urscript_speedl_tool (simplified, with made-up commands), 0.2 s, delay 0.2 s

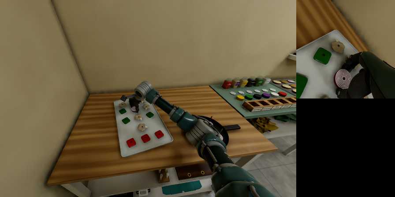R -88 495 540, 1 100 -1, -51 1 86, 47, tips 15 16 125, 24 77 125, 6 78 125, -10 40 66, -21 39 59. Base. Head -14 37. Camera 1373, 0 61 79, 100 0 0

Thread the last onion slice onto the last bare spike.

speedl(in_tool([0.000, 0.000, 0.000, 0.00, 0.00, 0.00]), a=5)
rq_move(175)
set_thumb([0.004, 0.039, -0.005])
set_index([0.003, 0.013, 0.001])
set_middle([0.000, -0.022, 0.000])
set_ring([0.000, 0.005, -0.001])
set_little([-0.001, 0.000, -0.006])
set_base([0.000, 0.000, 0.00])
set_head([0.00, 0.00])
